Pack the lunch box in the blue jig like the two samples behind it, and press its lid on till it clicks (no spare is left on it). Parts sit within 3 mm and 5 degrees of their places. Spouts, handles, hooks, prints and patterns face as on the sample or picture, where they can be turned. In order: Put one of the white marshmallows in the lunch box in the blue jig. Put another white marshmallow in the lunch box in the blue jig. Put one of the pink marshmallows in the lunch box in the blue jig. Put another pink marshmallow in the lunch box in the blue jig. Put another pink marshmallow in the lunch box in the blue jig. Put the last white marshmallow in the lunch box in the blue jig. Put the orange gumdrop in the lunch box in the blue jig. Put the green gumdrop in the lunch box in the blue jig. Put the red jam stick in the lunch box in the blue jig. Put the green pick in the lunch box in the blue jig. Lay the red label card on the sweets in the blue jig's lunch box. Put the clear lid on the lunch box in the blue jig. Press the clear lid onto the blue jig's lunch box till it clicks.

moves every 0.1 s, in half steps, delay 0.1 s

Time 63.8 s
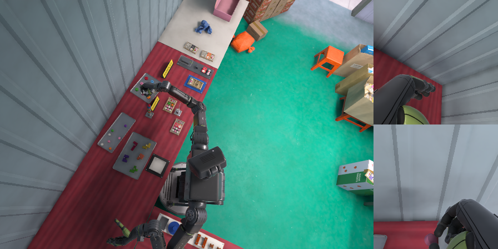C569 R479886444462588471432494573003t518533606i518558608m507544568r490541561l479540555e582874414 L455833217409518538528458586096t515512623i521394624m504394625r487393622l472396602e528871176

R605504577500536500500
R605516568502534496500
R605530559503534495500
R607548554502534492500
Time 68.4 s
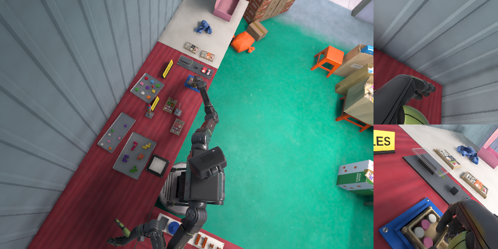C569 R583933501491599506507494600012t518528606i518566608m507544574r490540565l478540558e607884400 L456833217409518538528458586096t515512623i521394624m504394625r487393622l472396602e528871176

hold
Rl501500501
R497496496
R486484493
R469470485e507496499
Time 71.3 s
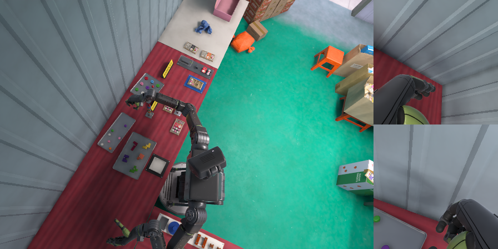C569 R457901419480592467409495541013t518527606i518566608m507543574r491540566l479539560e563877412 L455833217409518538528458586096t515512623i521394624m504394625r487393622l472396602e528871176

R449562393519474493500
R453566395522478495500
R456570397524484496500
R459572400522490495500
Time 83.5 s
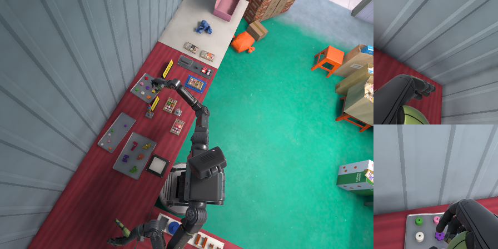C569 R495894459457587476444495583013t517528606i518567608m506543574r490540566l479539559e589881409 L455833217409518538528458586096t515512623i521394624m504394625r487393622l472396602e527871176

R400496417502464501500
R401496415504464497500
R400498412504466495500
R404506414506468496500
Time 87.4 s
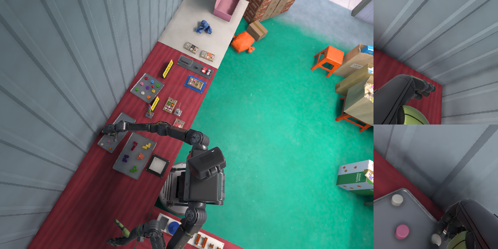C569 R416940379493600493402495520006t517531607i518561609m506543574r490540566l479539559e519883377 L455833217409518538528458586096t515512623i521394624m504394625r487393622l472396602e528871176

Rt501502499i501497498r500500497
Rm500500497l500500497
Ri500498500m500500497r500500497
Rr500501498l500501498
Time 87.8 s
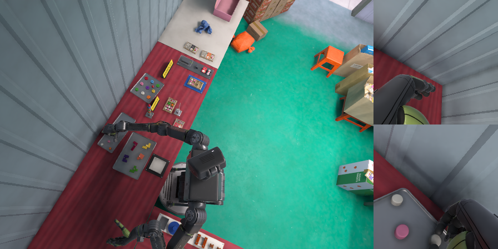C569 R416940379493600493402495520006t518531606i519560608m506543571r490540564l478539557e519883377 L455833217409518538528458586096t515512623i521394624m504394625r487393622l472396602e528871176

R504494500t500503499i500498499r500501498
R507478503m500500499
R515460514497500501500
R535444534495500502500
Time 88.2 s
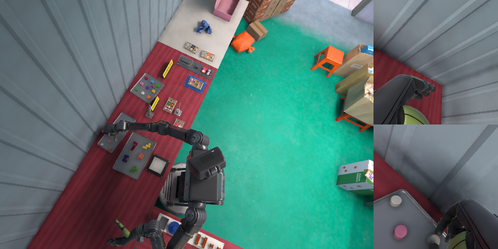C569 R417938379493600493402495520005t518532606i518560608m506543569r490541561l478540555e520883378 L455833217409518538528458586096t515512623i521394624m504394625r487393622l472396602e528871176

R555436555491500500500
R571432574483504503500
R579430585478508505500
R585434587478512505500
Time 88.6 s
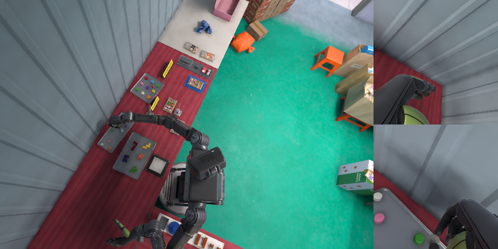C569 R427925390491599486403494522004t518532606i518560608m506543569r490541561l478540555e531884391 L455833217409518539529458586096t515512623i521394624m504394625r487393622l472396602e528871176

R586434590478518505500
R585436587477522507500
R585436587479526508500
R585438587481528507500
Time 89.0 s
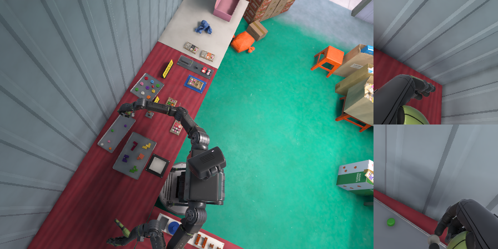C569 R447909410482594471407494537004t518532606i518560607m506543569r490541561l478540555e549881406 L455833217409518538528458586096t515512623i521394624m504394625r487393622l472396602e528871176

R586438588483530507500
R585440585488532507500
R587440586490534506500
R588444584491536505500
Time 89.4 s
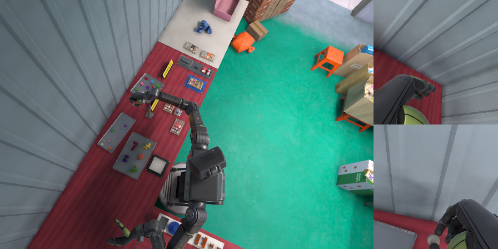C569 R462898427471590467417494556004t518532606i518560607m506543569r490541561l478540555e569875414 L455833217409518539529458586096t515512623i521394624m504394625r487393622l472396602e528871176

R592450586493536505500
R597468584496538505500
R602486582497538501500
R608500581498538499500
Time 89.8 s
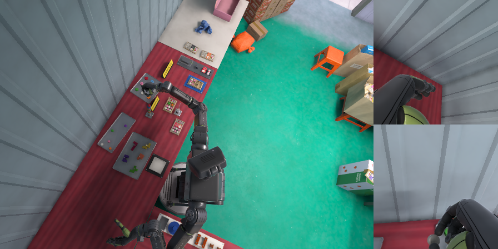C569 R484887448457586473439494579004t518532606i518560607m506543569r490541561l478540555e583874414 L455833217409518538528458586096t515512623i521394624m504394625r487393622l472396602e528871176

R610512575499538497500
R613530570503540495500
R614544563503540493500
R612552558503538490500
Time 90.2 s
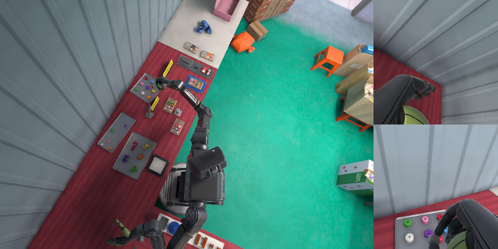C569 R507891465453587487463494593004t518532606i518560607m506543569r490541561l478540555e594881408 L455833217409518538528458586096t515512623i521394624m504394625r487393622l472396602e528871176

R611556555502536487500
R613562556502536486500
R611562555502534483500
R607560554501532480500e525502485
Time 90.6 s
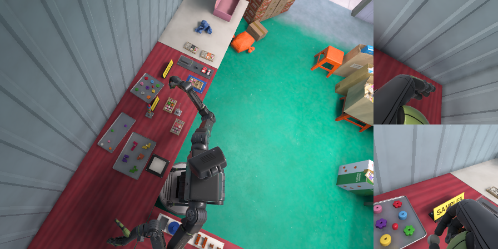C569 R531903478459591500488495599004t518532606i518560607m506543569r490541561l478540555e601886400 L455833217409518538528458586096t515512623i521394624m504394625r487393622l472396602e528871176

R606558553501530480500e521496492
R607558554500526478500
R606556553500522478500
R606558556500518478500
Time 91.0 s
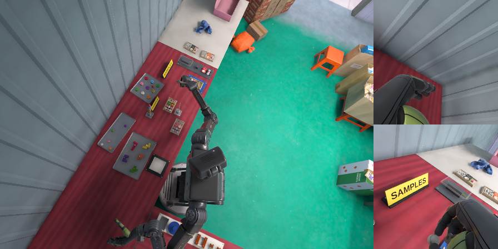C569 R555915490474596506508496600004t518532606i518560607m506543569r490541561l478540555e606886398 L456833217409518538528458586096t515512623i521394624m504394625r487393622l472396602e528871176

R603558554498512477500
R594552549497506479500
R579544543499502484500
R558534532
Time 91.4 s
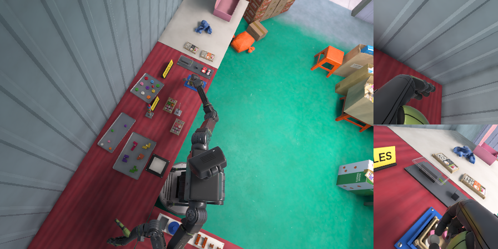C569 R575926500488599506515496599004t518532606i518560607m506543569r490541561l478540555e606882402 L456833217409518538529458586096t515512623i521394624m504394625r487393622l472396602e528871176

R537524520502500496500
R515510510
R504502502
hold
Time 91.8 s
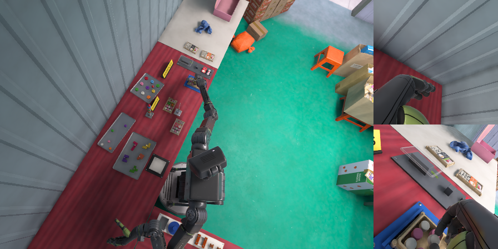C569 R584932505492599506515495599004t518532606i518560607m506543569r490541561l478540555e604880404 L456833217409518538529458586096t515512623i521394624m504394625r487393622l472396602e528871176

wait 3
R497498496
hold
R497496496
hold
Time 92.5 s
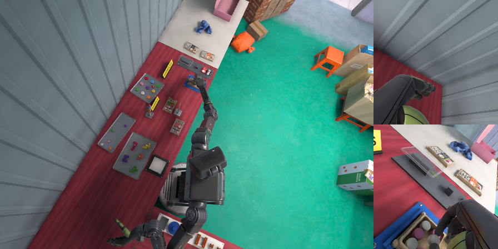C569 R584932505492599506515495599004t518532606i518560607m506543569r490541561l478540555e604880404 L456833217409518538528458586096t515512623i521394624m504394625r487393622l472396602e528871176

hold
hold
R502504501
R502508501
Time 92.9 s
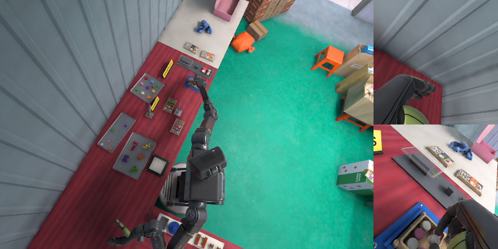C569 R584932505492599506515495599004t518532606i518560607m506543569r490541561l478540555e604880404 L456833217409518538528458586096t515512623i521394624m504394625r487393622l472396602e528871176

R501508498
R499506497i500499500
Rt500501500
Rt500499500i500501500
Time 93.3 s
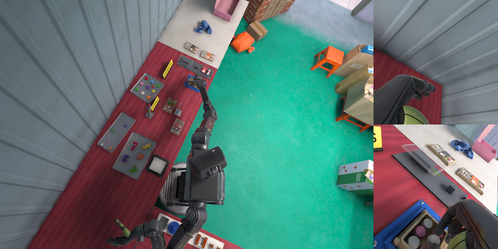C569 R584935505492599506515495599004t518533606i518560608m506543569r490541561l478540555e603881404 L456833217409518538528458586096t515512623i521394624m504394625r487393622l472396602e528871176

Rt500496501i500503500
hold
Rt500499500m500500501r500500501l500500501
R501496498t500498500i499504500m500500503r500500502l500499502
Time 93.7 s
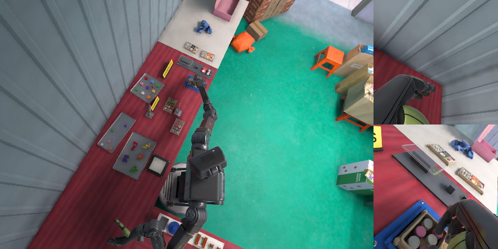C569 R584935505492599506515495599009t518529607i518563608m506543569r490541561l478540555e603881404 L456833217409518538528458586096t515512623i521394624m504394625r487393622l472396602e528871176

R501490498m500500504r500499503l501499503
R501486498m500500504r500499503l501499503
R498488499r500500502
Rm500500502r500500502
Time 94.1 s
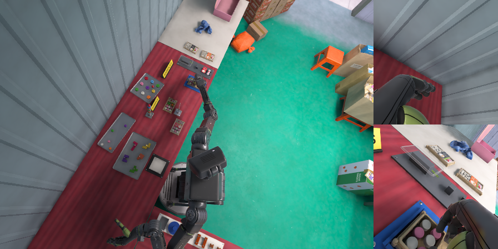C569 R584933505492599506515495599012t518528607i517566608m506543573r490540564l479539558e604880404 L456833217409518538528458586096t515512623i521394624m504394625r487393622l472396602e528871176

Rl500500501
hold
R499496497t499494500i499505500
R500490496498500499500t498485505i498516507
R499486493496500500500t497485507
